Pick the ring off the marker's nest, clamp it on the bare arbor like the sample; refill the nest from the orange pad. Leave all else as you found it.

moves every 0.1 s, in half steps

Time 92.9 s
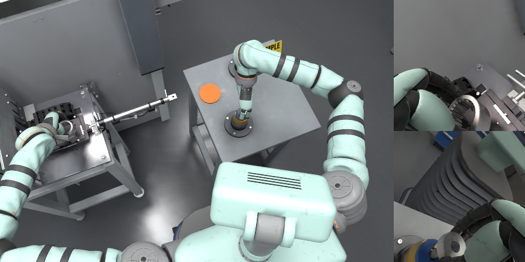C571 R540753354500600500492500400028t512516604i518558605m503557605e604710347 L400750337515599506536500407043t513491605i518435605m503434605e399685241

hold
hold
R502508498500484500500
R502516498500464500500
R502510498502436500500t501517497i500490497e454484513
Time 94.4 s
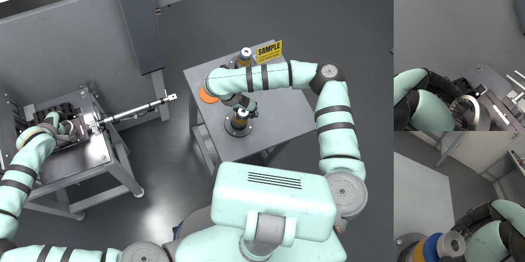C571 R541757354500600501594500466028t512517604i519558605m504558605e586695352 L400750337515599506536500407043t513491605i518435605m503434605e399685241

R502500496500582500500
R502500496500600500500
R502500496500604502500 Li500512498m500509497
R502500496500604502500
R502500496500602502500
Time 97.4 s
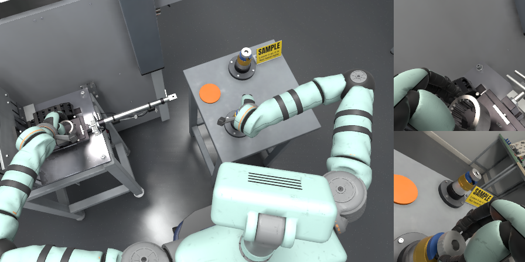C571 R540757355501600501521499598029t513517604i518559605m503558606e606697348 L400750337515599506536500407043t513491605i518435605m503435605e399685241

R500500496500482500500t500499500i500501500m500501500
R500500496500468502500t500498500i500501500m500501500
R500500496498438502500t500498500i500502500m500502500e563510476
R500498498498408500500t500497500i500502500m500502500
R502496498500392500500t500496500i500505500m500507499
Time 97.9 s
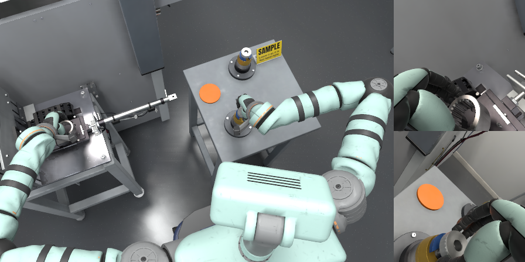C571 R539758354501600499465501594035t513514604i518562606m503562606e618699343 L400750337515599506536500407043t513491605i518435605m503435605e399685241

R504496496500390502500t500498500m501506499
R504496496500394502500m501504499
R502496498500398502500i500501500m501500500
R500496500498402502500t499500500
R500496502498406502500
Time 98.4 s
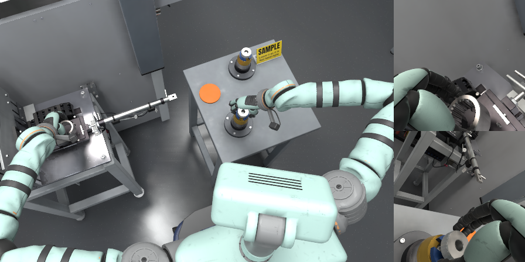C571 R540758354502600501403502523041t513512604i518566606m504566605e631691336 L400750337515599506536500407043t513491605i518435605m503435605e399685241

R502494502498406502500e486510512
R502494500498400502500
R500496496498392502500
R500496496498390502500
R500494496498390502500
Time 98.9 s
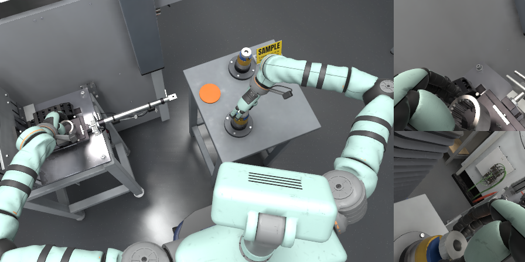C571 R540758354500600501427501431041t513512604i518566606m504566605e622697342 L400750337515599506536500407043t513491605i518435605m503435605e399685241

R500494496498390500500
R502496498498390498500
R502496498500390498500e405496531
R502496498500390498500
R502496498500390498500e417484517
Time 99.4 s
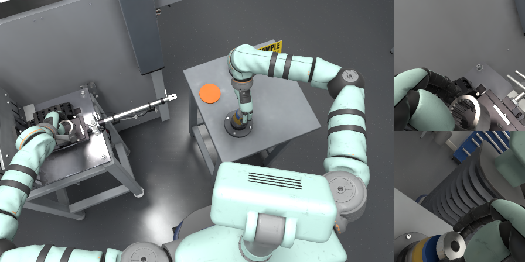C571 R540757354499600500523500403041t513512604i518566606m504566605e600699350 L400750337515599506536500407043t513491605i518435605m503435605e399685241

R502496498502390498500
R502496500502390498500
R502496500502390498500e446468506
R502496500502390498500e452450504
R502496500500392498500e468458501
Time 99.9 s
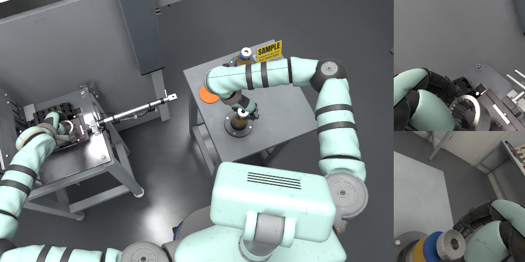C571 R540757354500600500596500472041t513512604i518566606m504566605e586691352 L400750337515599506536500407043t513491605i518435605m503435605e399685241

R502496500500392498500
R502496500500392500500e510500500
R502498498500392500500
R502498498500392500500
R502496498500392500500
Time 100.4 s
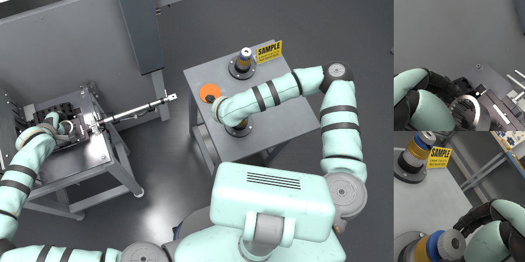C571 R540757354500600500572500570041t513512604i518566606m504566605e591693351 L400750337515599506536500407043t513491605i518435605m503435605e399685241

R502496498502414500500
R504498500502458500500
hold
hold
hold
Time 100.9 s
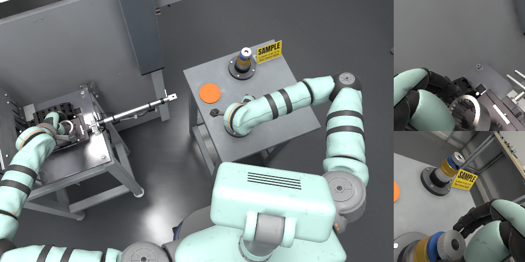C571 R540757355501600500549499587041t513512604i518566606m504566605e600703349 L400750337515599506536500407043t513491605i518435605m503435605e399685241

Rt500505501i500494500m500495500
hold
Rt500505500i500494500m500495500
Rt500505500i500494500m500494500
Rt500500499i500499500m500494500
Rt500503499i500496499m500499499
Rt501511498i500492498m500497498
Rt502519496i500488497m500495498 Lt502479497i498512498m501510497
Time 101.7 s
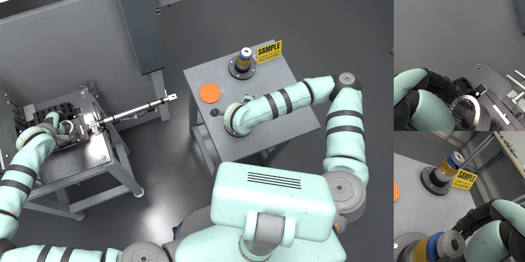C571 R540757355501600500549499587031t513516604i518560606m504560605e600703349 L400750337515599506536500407043t513491605i518435605m503435605e399685241

R502498496500520502500t502521495i499487496m500494498
R502498496500562502500i499486496m500493498
R502496498500592500500t501517496i499488497m500494498
R502496498500602500500t501518496i499487497m500493498
R504496496500604500500t501519495i499486496
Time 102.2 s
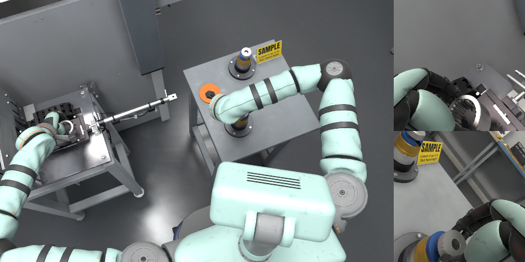C571 R540757355500600501590500543029t513518604i518560605m503559605e587689352 L400750337515599506536500407043t514491605i517435605m503435605e399685241

R504496496500604500500 Lt500479497i500512498
R504496496500604500500
R504496494500604502500
R502496494500604502500
R502496496500604502500
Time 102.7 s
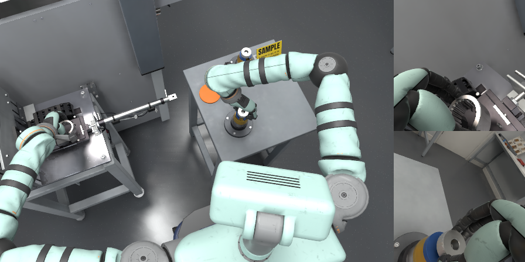C571 R540757354500600501590500456029t514517605i518559605m503559605e583683351 L400750337515599506536500407043t514491605i517435605m503435605e399685241

R502496496500602502500
R502496494498602502500 Lt499479497
R502496494498602502500
R500496496500602502500
R500496496500602500500
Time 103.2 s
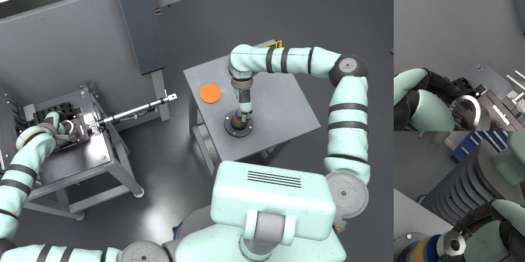C571 R540757354501600501501500400029t513517605i518558605m503558605e597684350 L400750337515599506536500407043t513491605i517435605m503435605e399685241

R500496496500604502500t500518496i499490498m500496499e579512480
R500496496502604502500t500516496i499492498m500497499
R500496496502604502500t501519496i499490498m500496499
R500496498500602502500t502521495i500489497e561476470
R500498498500602502500i500488497m501495498
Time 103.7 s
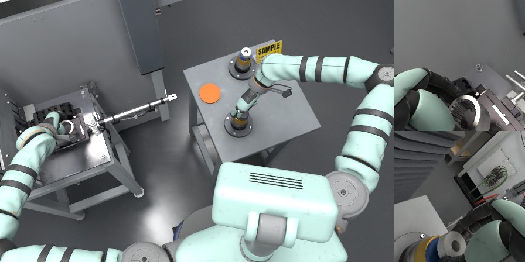C571 R540757354501600500416501445029t512517605i518558605m503559605e618682343 L400750337515599506536500407043t513491605i517435605m503435605e399685241

R500498498502590502500
R500496498502566502500m500494498
R500496498500548502500e492458496 Le500500504
R500498498500544500500
R500496498502542500500t503518495i499490497m500495498e472456501
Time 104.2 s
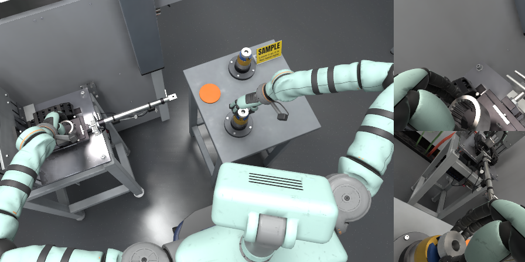C571 R540758354501600500400501506028t511517604i519558605m503559605e619670339 L400750337515599506536500407043t513491605i517435605m503435605e399685242

R500498494500544500500t503516497i499491498m500496499
R500498496498552500500t503515497i499492498e534550495 Le502502504
R502496498500560500500t505517496i499491498m501495499
R504496500502568500500t506519495i499490497m501494498e520560501
R502498500502584500500t506520495i499487497m500493498
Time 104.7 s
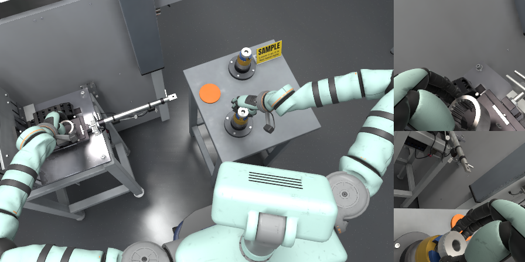C571 R540757354501600499416501555029t511518604i518559605m504560605e625678338 L400750337515599506536500407043t513491605i517435605m503435605e399685242

R502498498502598500500
R502496498502604500500e435526538
R502498498502606500500t503519495i499486496
R502498498502606498500e399500543
R502496498502594498500
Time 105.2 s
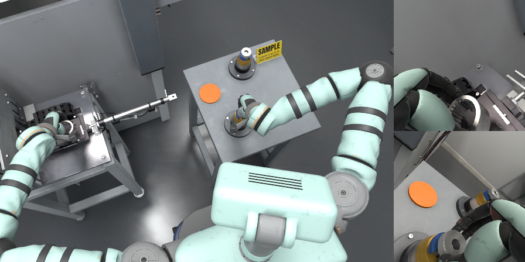C571 R540758355499600499498501600028t513518604i518559606m503560605e608684347 L400750337515599506536500407043t513491605i517435605m503435605e399685242

R502496498502556496500
hold
hold
Rt502513497i499490497m501495498
Rt501509498i499493498m501496499
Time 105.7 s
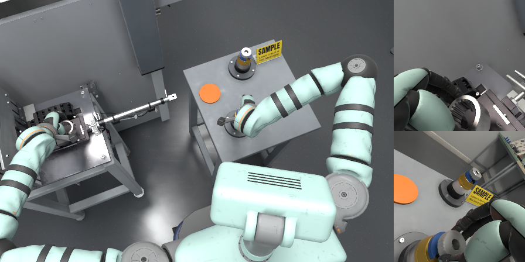C571 R540757355500600500522499597028t513518604i518559606m503559605e600682350 L400750337515599506536500407043t513491605i517435605m503435605e399685241

R502496498500496500500t500503500i500498500m500499500
R502496498500492500500t499500500i500501500m499501500
R502496498500482500500t500499500m499501500
R502498498500466500500t500499500i500501500m500502500
R502498498500434500500t500498500i500502500m500503500
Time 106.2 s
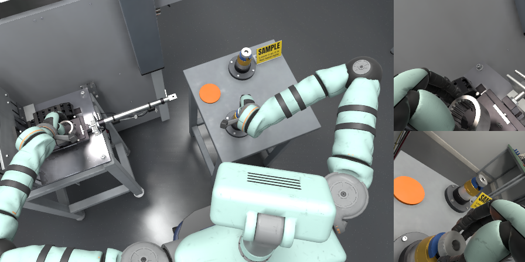C571 R540757355501600500507500600033t513516605i518561606m503561606e604684349 L400750337515599506536500407043t513491605i517435605m503435605e399685241

R502498496500404500500t500496500i500506500m500505500e593504467
R504498496500392502500m500504500
R504496498498390502500t500498500i500503500m501502500
R504498498498392500500
R500498496498398502500i500499500e517458483
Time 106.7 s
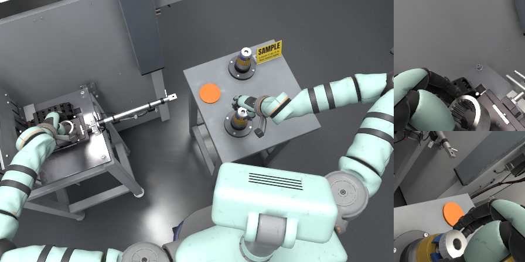C571 R540758354502600500421502562041t513512605i518567606m503566606e625681339 L400750337515599506536500407043t513491605i517435605m503435605e399685241

R500496498498416504500
R500494502500436504500
R500494502500444502500e478480505
R502496502500440500500e498526508 Le500504504
R502498500500420498500e506568512
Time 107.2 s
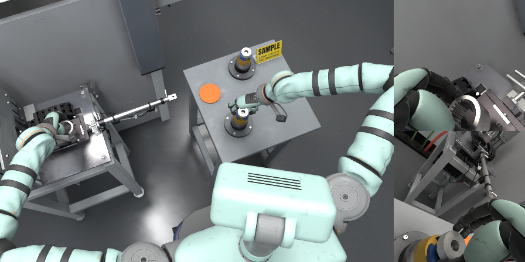C571 R540757354501600501400501506040t513512605i518566606m504566606e623676339 L400750337515599506536500407043t513491605i517435605m503435605e399685242

R502498496498398500500
R502496494498390502500
R500496494498390502500e435534536
R500496496498390500500
R500496498500390498500
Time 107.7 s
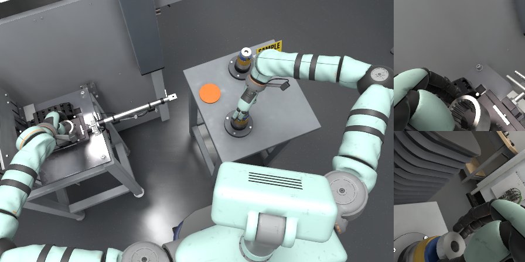C571 R540757354500600500447500415040t513513605i518566606m504566606e612688346 L400750337514599506536500407043t513491605i517435605m503435605e399684242

R502498498500390498500e413510527
R504498498502390498500
R504498498502390498500
R504498500502390498500e422496512
R502498500502390496500
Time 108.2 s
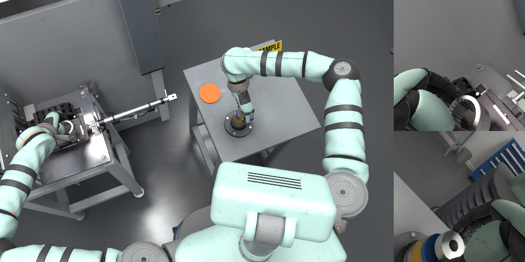C571 R540757354499600499547500412041t513512605i518566606m504566606e592690351 L400750337515599506536500407043t513491605i517435605m503435605e399684241

R502496500504390496500e446490502
R504498500504390498500
R504498500502390498500
R504498502502390498500e492504500
R502498502502390500500
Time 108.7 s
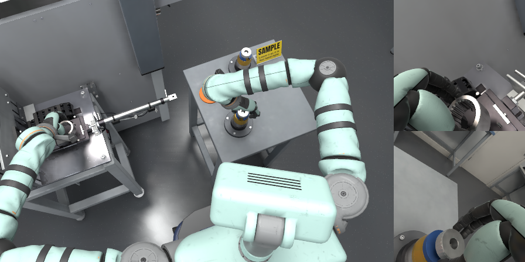C571 R540758354500600499600500496041t513512605i518566606m504566606e584689352 L400750337515599506536500407043t513491605i517435605m503435605e399684242

R502496500502390500500
R502498500502392500500
R500498500502392500500
R500498498500402500500
R504498498502444500500
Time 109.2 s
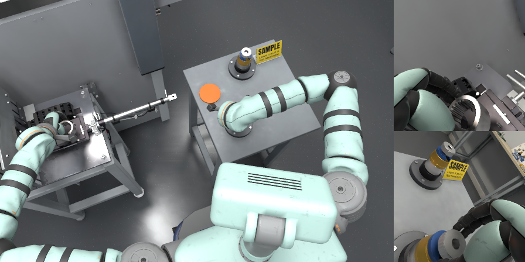C571 R540757354501600499555500583041t513512605i518566606m504566606e598704349 L400750337515599506536500407043t513491605i517435605m503435605e399684242

hold
hold
hold
hold
Ri500499500m500499500
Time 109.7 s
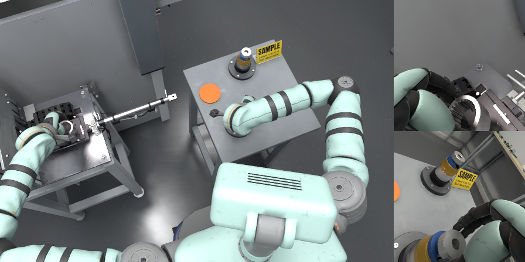C571 R540758354501600501549499587041t513512605i518566606m504566606e601706348 L400750337515599506536500407043t513491605i517435605m503435605e399684242

Rt499505500i500494500m500494500
hold
Rt500505500i500494500m500494500
Rt500505500i500499500m500494500
R502496498t500501499i500497499m500499499
Rt501508498i500493498m500497498
Rt501515496i499488497m500495497
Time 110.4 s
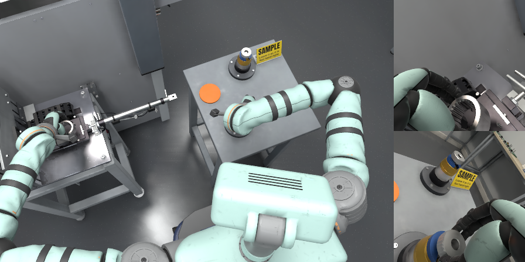C571 R540758355501600501549499587030t513517604i518560605m504559605e601706348 L400750337515599506536500407043t513491605i517435605m503435605e399684242

Rt501520495i499486497m500493498
R500496498500526502500
R502496498500570502500
R502496498500598500500
R502496496500604500500t503518495
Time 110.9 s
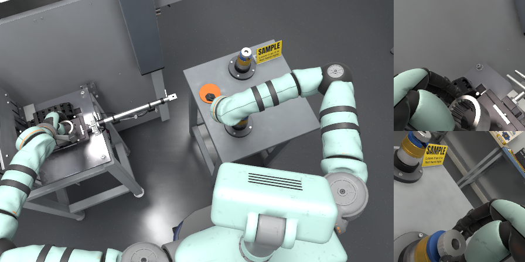C571 R540758355500600501587499549028t511518604i518560606m503559605e590694351 L400750337515599506536500407043t513491605i517435605m503435605e399684242

R504496496500604500500
R504496496498604500500
R504496496500604502500e486484500
R504496496500604502500
R502496496500604502500
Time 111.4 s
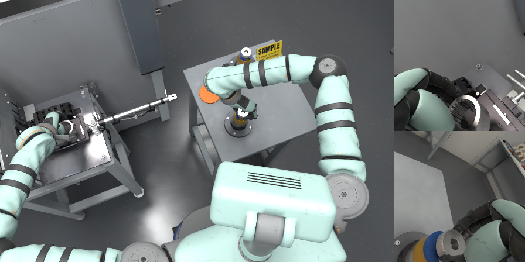C571 R540758354500600500588500452028t513518604i518559606m503558605e584686351 L400750337515599506536500407043t513491605i517435605m503435605e399684242

R502496498500602500500
R502496496500602502500
R502496496500602502500
R502496496500604502500
R502496496500604502500
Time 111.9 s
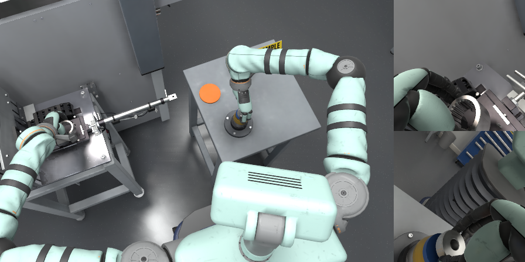C571 R540758354501600500507500400028t513517604i518559605m503557605e595686351 L400750337515599506536500407043t513491605i517435605m503435605e399684241

R502496496500602502500e568496486
R502496496500602502500
R502496496502604502500
R502496496502602502500e571482470
R502496496502602502500
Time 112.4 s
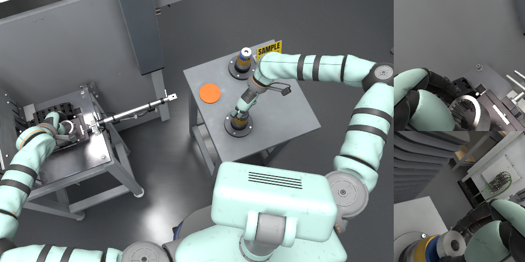C571 R540758354501600500426501432028t512517604i518558605m503557605e615683344 L400750337515599506536500407043t513491605i517435605m503435605e399684241

R502496498502602500500e545464471
R502496496500586502500
R502496496502560504500e504462490
R500496496502542502500
R500496496502538500500
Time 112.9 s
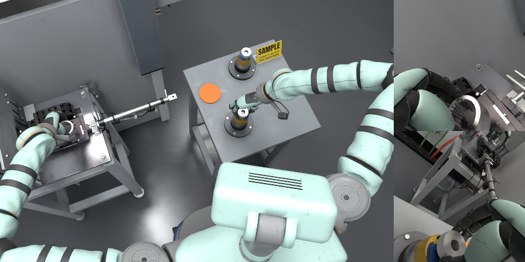C571 R540758354500600500400500498028t511517604i518559605m503558605e621672339 L400750337515599506536500407043t513491605i517435605m503435605e399684242

R502496496500538498500e470454501
R502498492500540498500
R500498492500552500500e540552495
R502496496500562500500e544574495 Le502504504
R504496498502570500500
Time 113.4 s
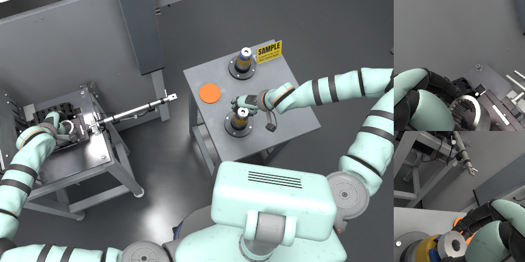C571 R540758354501600499413501548028t510518604i518559606m503559605e624676338 L400750337515599506536500407043t513491605i517435605m503435605e399685241

R502498498502584500500
R500498498502598500500
R500496498502604500500e435522540 Li501511498m500509497
R502498498502606500500t505519495
R502498498502606500500e401500541
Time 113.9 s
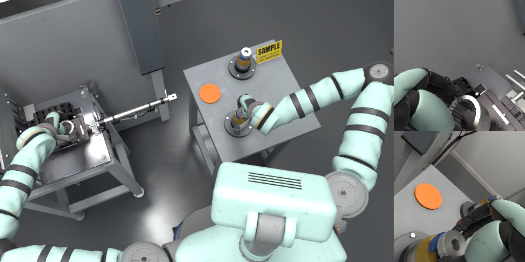C571 R540758355499600500488500599028t511518604i518559606m503558605e613683346 L400750337515599506536500407043t512491605i519435605m503435605e399685241

R502496496502594498500
R500496496502556496500
hold
hold
Rt505518496m500495498
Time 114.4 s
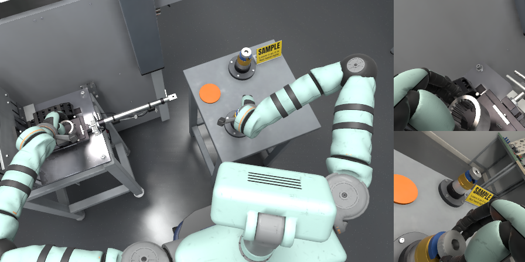C571 R540758355500600501523499597028t511518604i517559606m503558605e599681350 L400750337515599506536500407043t512491605i519435605m503435604e399685241

R502496498498496498500t502509499i500494499m500498500
R502496498498492500500t499500500i500501500m500501500
R500496496500482500500t499499500
R500496496500468500500t500499500i500501500m500502500
R502498498500438500500t500498500i500501500m500502500 Lt502479497
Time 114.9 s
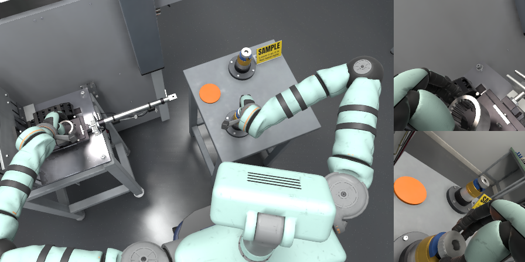C571 R540758355500600500502500600033t511516604i518562606m503561606e603682349 L400750337515599506536500407043t512491605i519435605m503435604e399685241

R502498498500406500500t500497500i500503500m500503500e591512467
R504498496500392500500t500496500i500505500m501505500
R504498496500390500500t501497500i500504500m501504500
R504500498498392500500t501499500
R502498498498396502500t501500500i500500499e519454481
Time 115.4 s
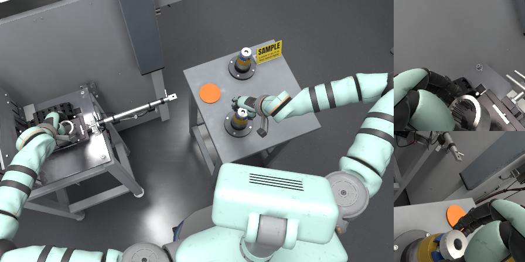C571 R540758354502600500417502555041t512513604i517566606m504566606e624681339 L400750337515599506536500407043t513491605i519435605m503435604e399685241

R500494498498416504500
R500494500498440504500
R502496500500450502500
R502496502500452500500e488500508
R500498500500438498500e514562506
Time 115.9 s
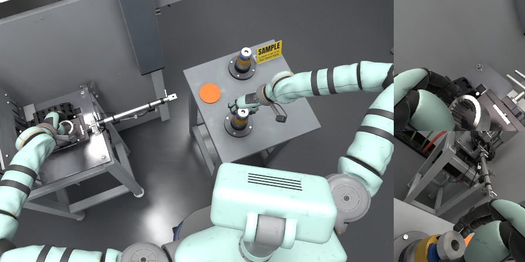C571 R540758354501600501400501500040t512513604i518566605m504566606e621672339 L400750337515599506536500407043t513491605i519435605m503435604e399685242

R502498496500412500500
R504496496498396502500
R502496496498390502500e449542532
R500496496498390500500
R500496496500390498500
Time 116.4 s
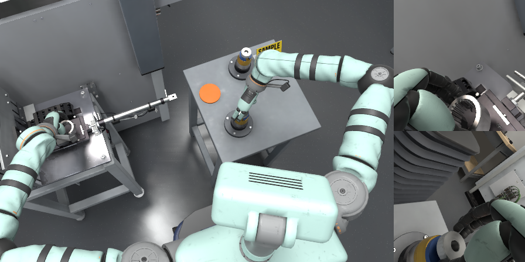C571 R540758354500600500445500416040t512513604i517566605m504566606e614687345 L400750337515599506536500407043t513491605i519435605m503435604e399685241

R502498496500390498500e413514531
R502498498500390498500
R502498498502390498500
R504496498502390498500
R504496500502390496500e428494508
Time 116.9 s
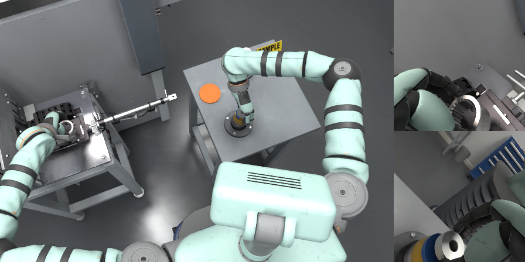C571 R540758354499600499545500411040t512513604i517566605m504566606e594690351 L400750337515599506536500407043t513491605i519435605m503435604e399685241

R504498502504390496500e436484504
R504498500504390498500
R504498500502390498500
R502496502502390498500
R502496502504392500500e500508500
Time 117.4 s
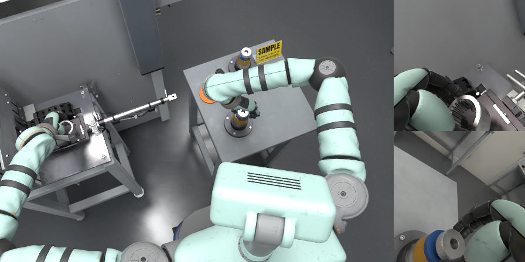C571 R540758354500600499599500484040t512513604i517566605m504566606e584689352 L400750337515599506536500407043t513491605i519435605m503435604e399685241

R502498500502392500500 Lt502479497i498511498m501509498
R502498498502392500500e532528499
R502498498502392500500
R502498500500392500500
R502498500500418500500
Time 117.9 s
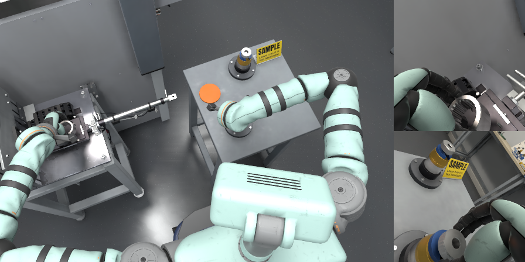C571 R540758354500600499563500578040t512513604i517566605m504566606e596699350 L400750337515599506536500407043t514491605i517435605m503435605e399685241

R504498500502462500500
R502498498
hold
hold
Rt500505500i500496500m500494499
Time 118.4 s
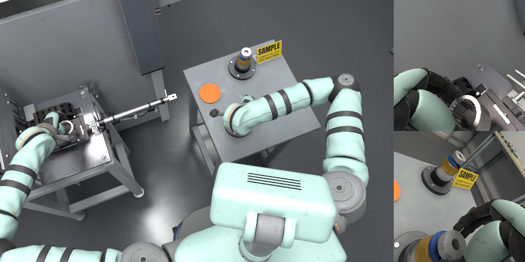C571 R540758355501600500549500587040t512513604i517566605m504566606e600704349 L400750337515599506536500407043t514491605i517435605m503435605e399685241

hold
Rt500505500i500495500m500495500
Rt500504500i500496500m500496500 Lt500479497
Rt500501500i500501500m499500500
Rt501507499i500497500m500498499
Rt501514497i500492499m500496499
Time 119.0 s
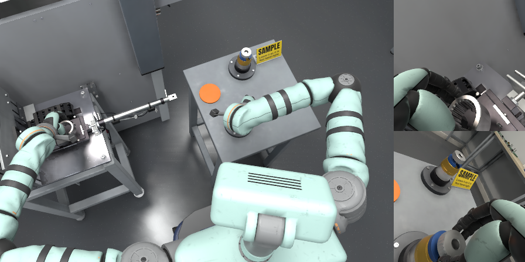C571 R540758355501600500549500587032t513517605i518562605m503561605e600704349 L400750337515599506536500407043t514491605i517435605m503435605e399685241

Rt502519495i500488497m500494498
R502498498500524502500t501517495
R504498498500566502500t501518495i499488497m500492498
R504496498500594500500
R504496498500604498500
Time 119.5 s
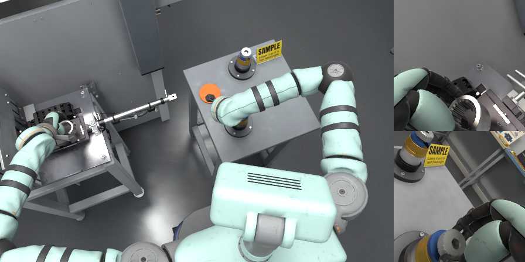C571 R540758355500600500586500550028t513519604i518560605m503559605e590693351 L400750337515599506536500407043t513491605i517435605m503435605e399685241

R504496498500604500500m501494498e450462502
R504496496500604500500 Lt499479497
R504496496500602500500
R504496496500602502500
R504496496500604502500
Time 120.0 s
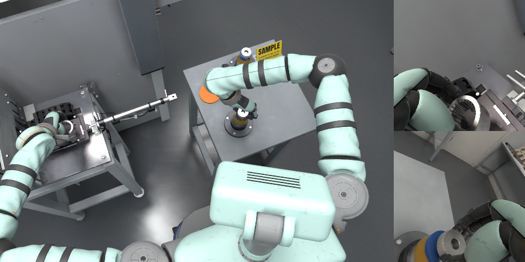C571 R540758354500600500589500454028t513518604i518560605m504559605e583685352 L400750337515599506536500407043t512491605i517435605m503435605e399685241

R504496494500604500500
R502496494500602500500
R502498494500602502500
R502498494500602502500
R502496494500602502500
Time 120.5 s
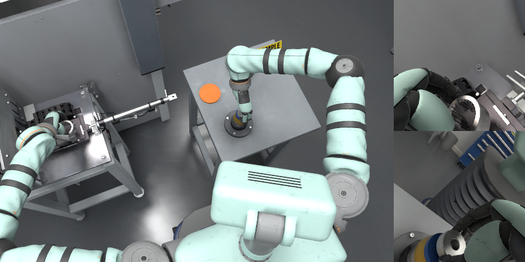C571 R540758354501600501509500400028t513518604i518559605m504558605e594685351 L400750337515599506536500407043t512491605i517435605m503435605e399685241

R502496494500604502500
R502498496500604502500
R502496496500602502500
R500496496502602502500t501521495m500495499
R500498496502604502500 Lt502479497
